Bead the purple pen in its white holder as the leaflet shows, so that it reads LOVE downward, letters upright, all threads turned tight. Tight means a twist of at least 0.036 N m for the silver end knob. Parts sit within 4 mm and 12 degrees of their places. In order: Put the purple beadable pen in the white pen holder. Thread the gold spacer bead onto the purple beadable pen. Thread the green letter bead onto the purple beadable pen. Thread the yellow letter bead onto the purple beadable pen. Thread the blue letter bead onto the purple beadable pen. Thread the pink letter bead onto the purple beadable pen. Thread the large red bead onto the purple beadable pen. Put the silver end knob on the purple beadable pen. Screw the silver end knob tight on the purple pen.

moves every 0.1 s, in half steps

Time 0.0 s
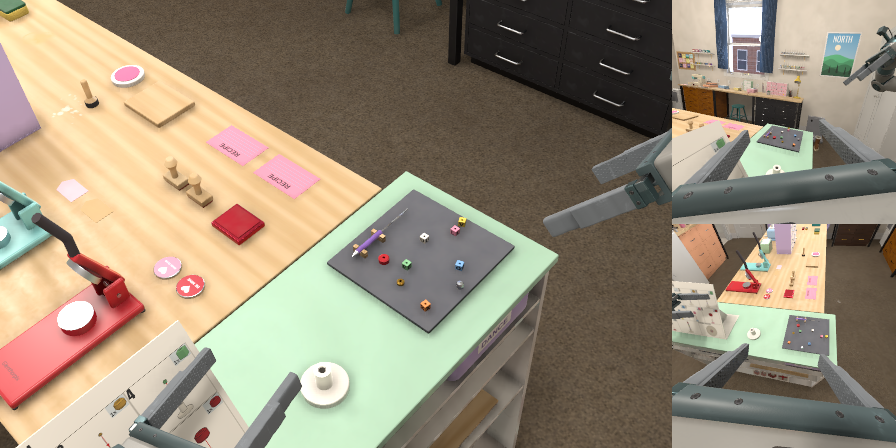C546 R560665410440573533562516577128e667658419 L457693374550507586585475453128e436727242

R502498498 L502498498
R502494498 L502494498
R502482498e498486500 L502482498e501486504
R502466498e498468500 L502464498e501468504
R502448498e498452500 L502446498e499450504
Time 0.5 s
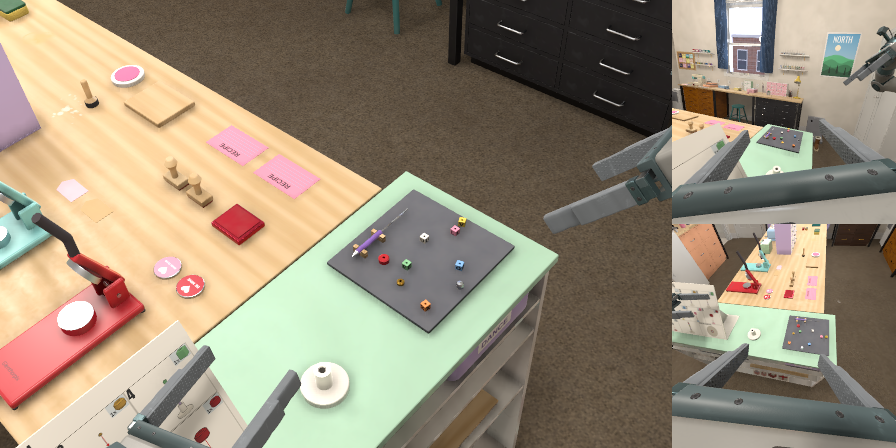C546 R560663410440573533562516577128e667656419 L457691374550507586585475453128e436725242

R502434498e494442503 L502432498e495440505
R502434498e494442503 L502434498e495440505
R502438498e496446503 L502438500e497444505
R502444498e498448500 L502446500e501448504
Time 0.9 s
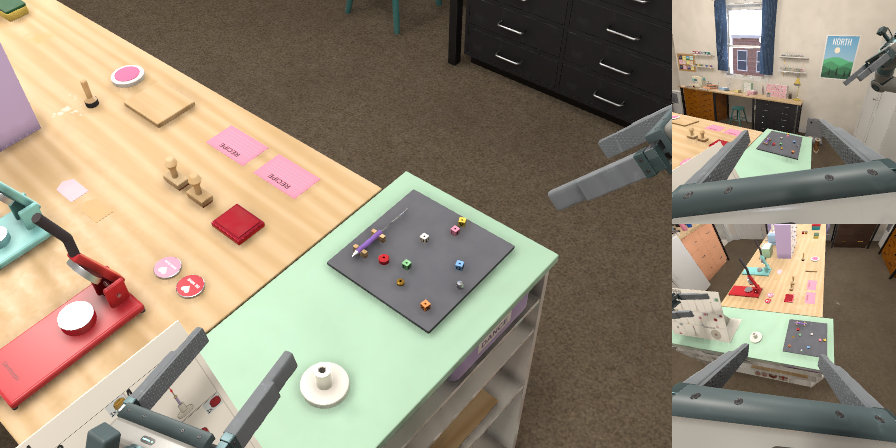C546 R560653410440573533562516577128e666647419 L457681374550507586585475453128e435715242

R502444498e498448500 L502446498e501448504
R502446498e500450500 L502448498e503450504
R502444498e498448500 L502444498e501448504
R502446498e498448500 L502444498e501448504
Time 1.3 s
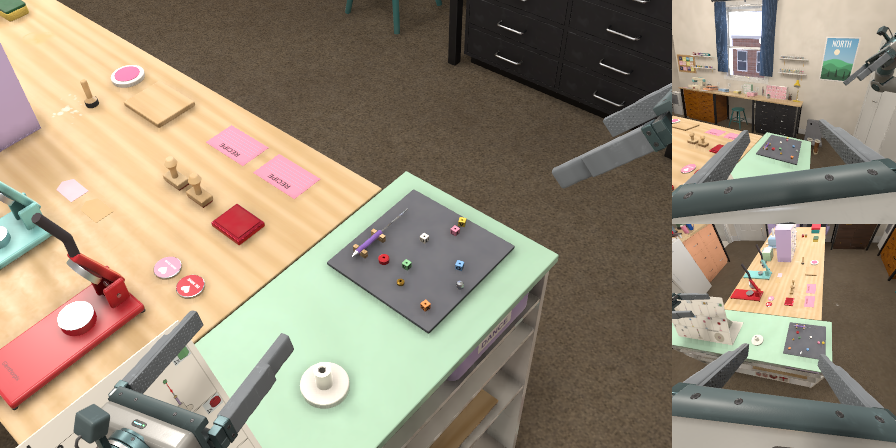C546 R560644410440573533562516577128e666638419 L457672374550507586585475453128e435707242

R502452498e502452500 L500452498e502450502
R502468498e504464499 L502468498e506462501
hold
L502492498
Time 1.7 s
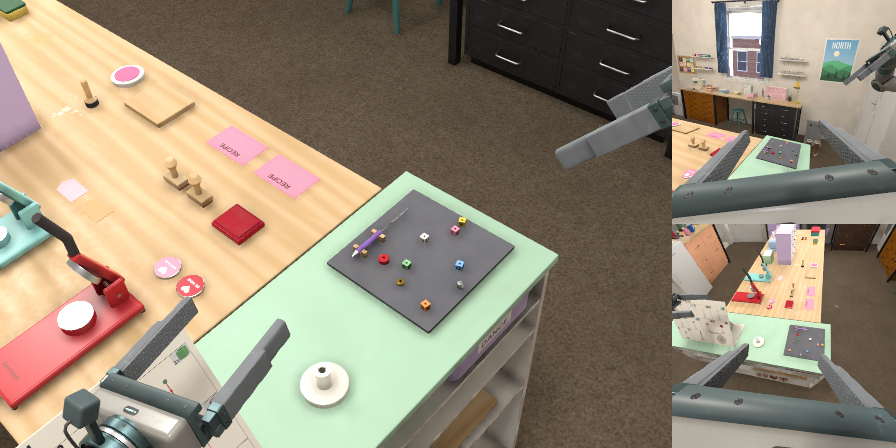C546 R560638410440573533562516577128e667631419 L457666374550507586585475453128e436700242

hold
hold
B501499500
B504495502
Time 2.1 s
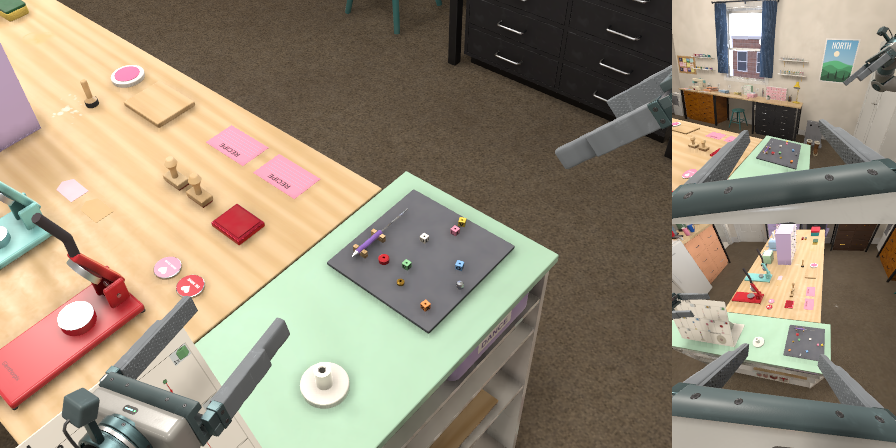C546 R560638410440573533562516577128e667631419 L457666374550507586585475453128e436700242

B509487506
B515478510
R505502507 B521470513
B527463517
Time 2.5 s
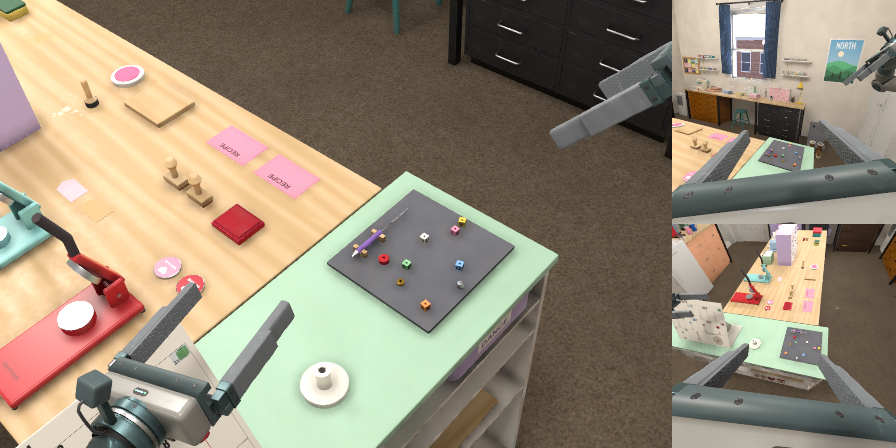C546 R560638421440573531560516579128e667631430 L458666382547507588586475456128e441700248

L505498503 B532456520
B536451522
B539448524
B541446525
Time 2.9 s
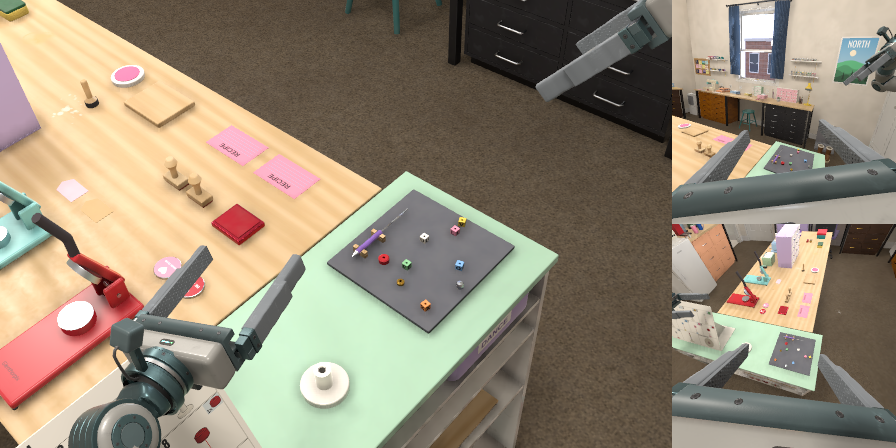C546 R559638444437573527554516582128e665631458 L460666398541507591589475461128e451700262

B541444525
B541444525
B540446525
B537449523
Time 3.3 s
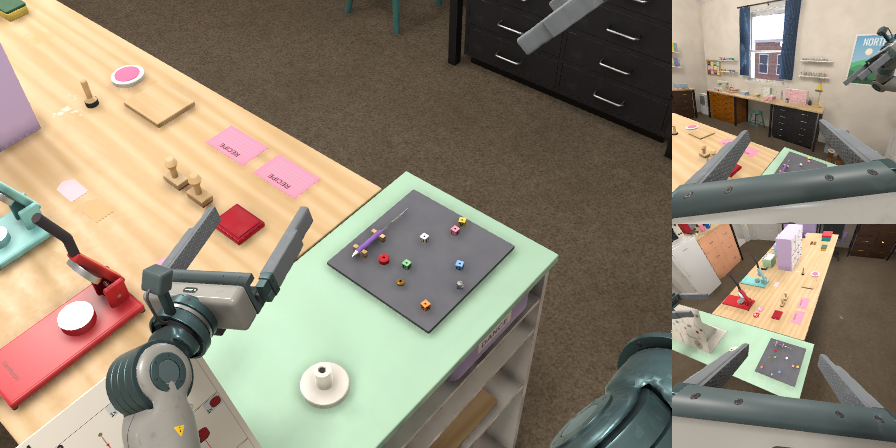C546 R557638469436573522548516586128e661631491 L462666416535507594592475468128e462700279

B534453521
B530459519
B525466516
B519473512
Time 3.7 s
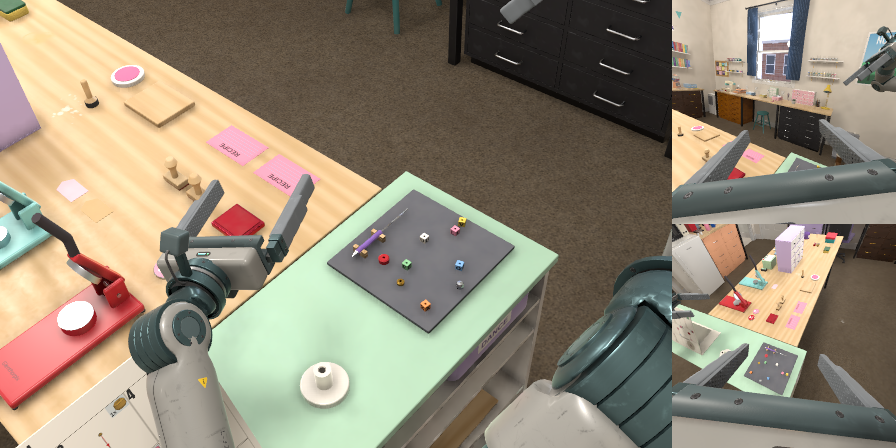C546 R554639487435573519544516589128e656631516 L461666429530507595593475473128e470700293

B513481508
B507490505
hold
hold
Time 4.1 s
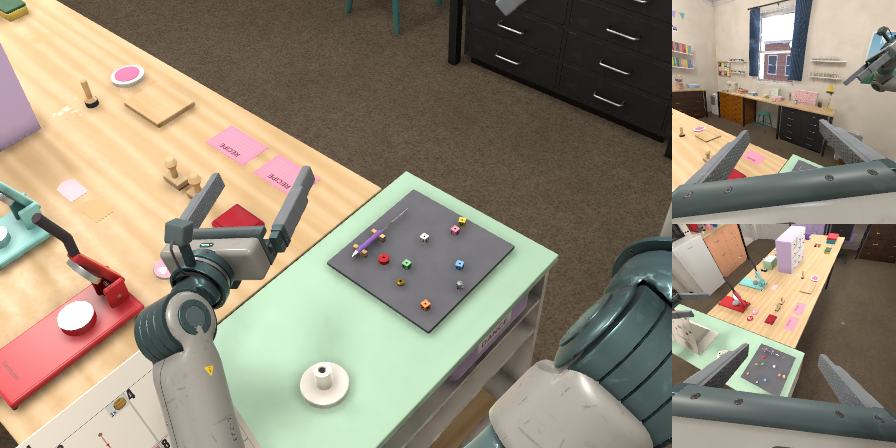C546 R553638490434573518542516589128e654631523 L461666431529507596593475474128e472700297

hold
hold
hold
hold
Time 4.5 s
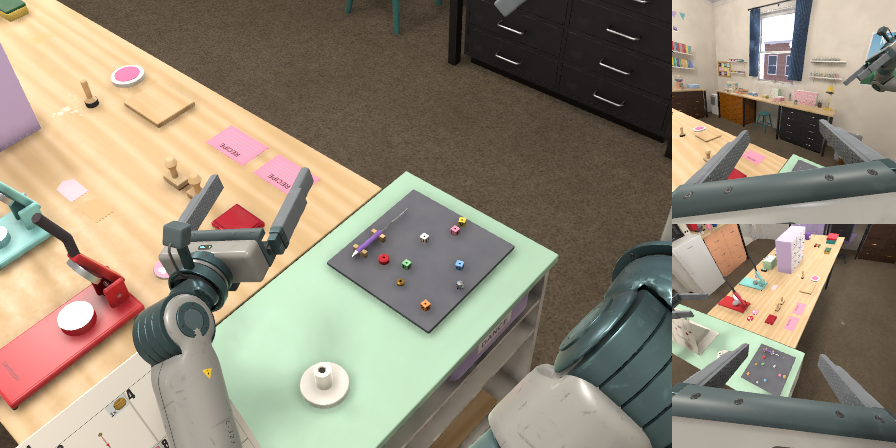C546 R553638490434573518543516589128e655631523 L461666431529507596593475474128e472700297

hold
hold
hold
hold
hold
